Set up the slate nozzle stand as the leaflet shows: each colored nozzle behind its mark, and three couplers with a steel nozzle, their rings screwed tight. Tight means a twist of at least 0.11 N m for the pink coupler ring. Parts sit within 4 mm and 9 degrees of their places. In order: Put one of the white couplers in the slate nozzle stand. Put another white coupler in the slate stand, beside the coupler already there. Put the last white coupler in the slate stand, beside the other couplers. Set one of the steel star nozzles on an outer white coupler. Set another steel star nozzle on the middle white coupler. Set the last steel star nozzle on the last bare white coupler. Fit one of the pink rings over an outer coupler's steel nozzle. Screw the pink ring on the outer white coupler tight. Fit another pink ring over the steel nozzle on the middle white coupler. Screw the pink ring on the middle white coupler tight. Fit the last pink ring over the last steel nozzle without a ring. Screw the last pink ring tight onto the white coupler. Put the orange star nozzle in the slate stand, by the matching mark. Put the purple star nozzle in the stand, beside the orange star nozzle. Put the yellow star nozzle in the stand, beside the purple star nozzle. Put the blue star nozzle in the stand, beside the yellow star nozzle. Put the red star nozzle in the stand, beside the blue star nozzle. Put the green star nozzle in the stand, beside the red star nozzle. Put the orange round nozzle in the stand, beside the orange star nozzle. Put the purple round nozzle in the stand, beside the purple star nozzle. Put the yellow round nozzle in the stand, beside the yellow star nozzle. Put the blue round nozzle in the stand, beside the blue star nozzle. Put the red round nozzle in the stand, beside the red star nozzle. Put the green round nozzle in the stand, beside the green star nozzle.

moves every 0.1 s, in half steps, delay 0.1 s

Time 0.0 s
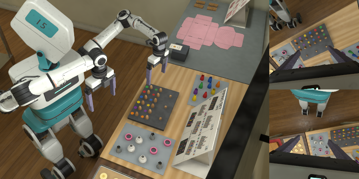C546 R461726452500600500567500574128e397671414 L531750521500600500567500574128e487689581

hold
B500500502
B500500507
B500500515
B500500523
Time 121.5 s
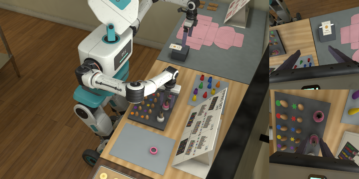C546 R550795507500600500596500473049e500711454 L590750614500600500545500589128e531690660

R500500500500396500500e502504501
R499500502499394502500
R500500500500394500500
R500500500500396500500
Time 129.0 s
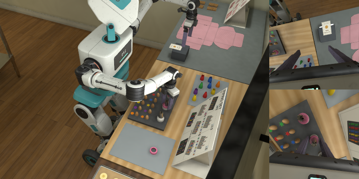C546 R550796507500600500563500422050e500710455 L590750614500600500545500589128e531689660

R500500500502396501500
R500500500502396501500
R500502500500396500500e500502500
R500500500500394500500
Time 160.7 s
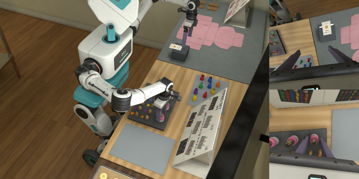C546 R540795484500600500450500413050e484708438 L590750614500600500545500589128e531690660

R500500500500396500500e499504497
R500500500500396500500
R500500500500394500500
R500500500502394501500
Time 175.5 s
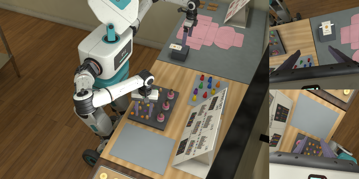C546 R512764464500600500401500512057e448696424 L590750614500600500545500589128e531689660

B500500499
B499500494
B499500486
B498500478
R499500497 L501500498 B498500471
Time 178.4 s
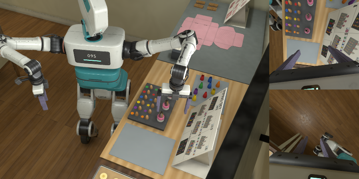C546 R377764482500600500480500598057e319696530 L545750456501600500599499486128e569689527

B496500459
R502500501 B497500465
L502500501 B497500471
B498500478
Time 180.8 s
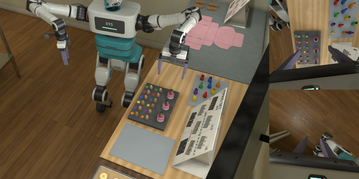C546 R391764577500600500493500600057e341696632 L554750528500600500596500473128e588690595

B473500502
B483500501
B493500501
B503500506
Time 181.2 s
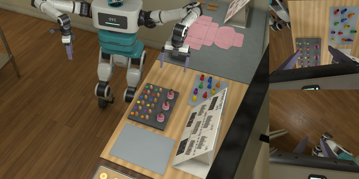C546 R395764589500600500493500600057e344696644 L559750541500600500596500473128e592690608

B514500518
L501502498 B525500533
R501502496 L503502499 B535501547
B542502558
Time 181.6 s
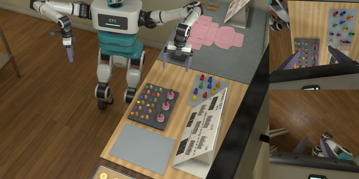C546 R398764579500600500487500599057e344696631 L564750541500600500598500479128e594690609

R503500497 B548503565
L502502501 B551504568
B551504569
B548503566
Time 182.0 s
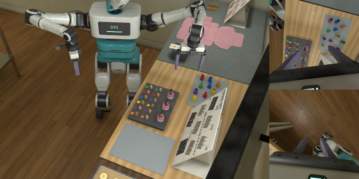C546 R413764545500600500468500595057e350696586 L583750540500600500600500498128e599690613

B543502560
B536502550
B528501538
B518501524
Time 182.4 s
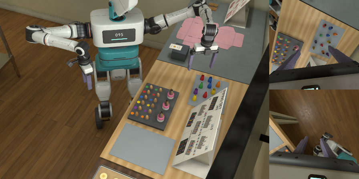C546 R433764516500600500451499587057e364696545 L601750543500600500599500517128e603690618

R497500503 L498498499 B507500510
L496498499
hold
hold
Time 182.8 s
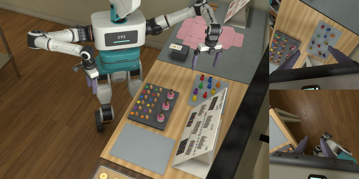C546 R439764511500600500447500585057e368696535 L605750544500600500598500521128e604690619

R501500498
hold
hold
hold
L504500501
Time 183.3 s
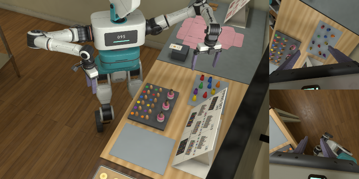C546 R438764511500600500447500585057e368696536 L605750544500600500598500521128e604689619

L507500505500496500500
L510500508497494501500
L516500510497494503500e501506515
L519500513497492503500e500504517
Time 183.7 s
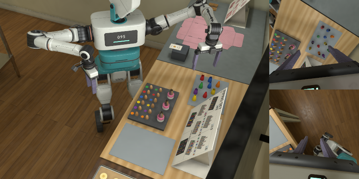C546 R438764511500600500447500585057e368696536 L607750545499600499597501524128e604691620

L523500514497490503500e502508518
L524504517497488503500e504514520
L525506519497486503500e505518523
L527506520496486505500e504520525
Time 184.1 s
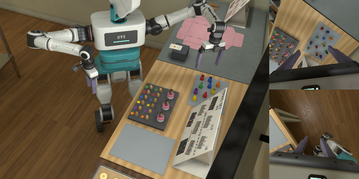C546 R439764511500600500447500585057e368696536 L612751549497600496595504532128e605693625

L529510521495486507500e505522523
L526514522497484508500e506530525
L523518520497484509500e507534522
L520522515496486511500e506534519
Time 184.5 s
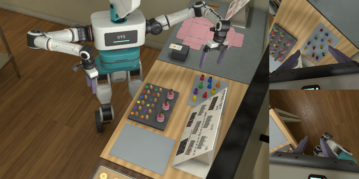C546 R439764511500600500447500585057e368696536 L617753553493599492590510541128e606699630

L517526512496488511500e506534515
L514528509496488511500e506538513
L509530505496490511500e506538506
L503532499498492512500e506540500
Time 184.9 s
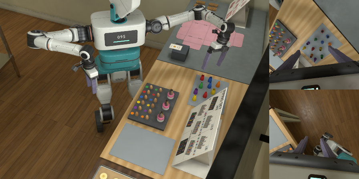C546 R439764511500600500447500585057e368696536 L622759556483598487584521551128e608707634

L497532490498494512500e509544493
L494530485499496510500e509540486
L492528480499498510500e510536482
L488528475499498510500e510534476
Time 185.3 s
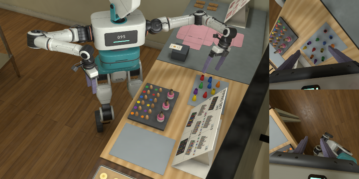C546 R439764511500600500447500585057e368696536 L621766554475596484579529554128e609716633

L485522469499500508500
L482518466501504504500
Re500502500 L483514463501506503500e505518461
L483510463501506503500e504510459
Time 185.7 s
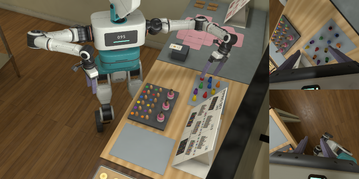C546 R439764511500600500447500585057e368696536 L617771547469594484578534553128e611723626

L483506456503508499500e506504453
Re499496502 L485504457503510497500e502498452
Re499500502 L488500460503512492500e500492456
Re500504500 L492496461501516490500e499488455
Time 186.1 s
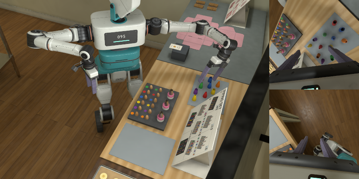C546 R438765511500600500447500585057e368696536 L614772538469595489582532548128e611724616

Re500500500 L495494465502518488500e497482454
L500490468503516484500e495480460
L504486470503514484500e493478464
L507482473503512484500e492470468
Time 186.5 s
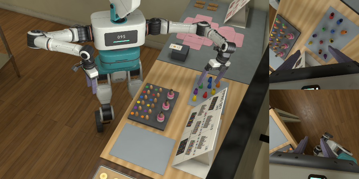C546 R439764510500600500447500585057e368696536 L614770530478597494590522538128e611721606

L510478478503510484500e493472472
L511474481503508484500e491474476
L512476483503508484500e491470478
L513478487503506486500e492474487
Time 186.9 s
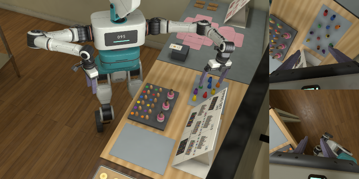C546 R439764511500600500447500585057e368696536 L616766525490599498595510531128e609714599

L511480491502506488500e494480487
L511482493501504490500e494484492
L510484495501502492500e496486494
L508488496e497490497
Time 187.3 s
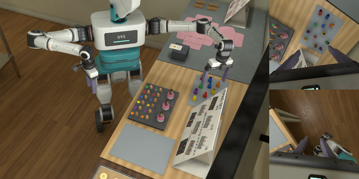C546 R439764511500600500447500585057e368696536 L618761523498600500596502527128e607709596

L503494499501500498500
L500500500
hold
hold
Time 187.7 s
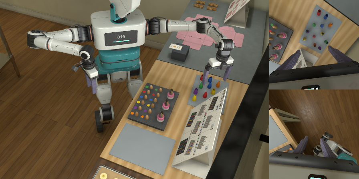C546 R439764511500600500447500585057e368696536 L619760523500600500596500527128e607708595

L505518493498500499460
L509538486498500499460
L513564481500500500460
L514582479500502500460
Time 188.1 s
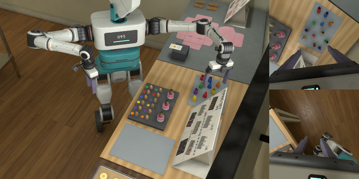C546 R439764511500600500447500585057e368696536 L620766521500600500596500527112e607709594

L510590482500502500460
L506586487500500500460
L504568495498500499470e501516496
L503550499498500499500
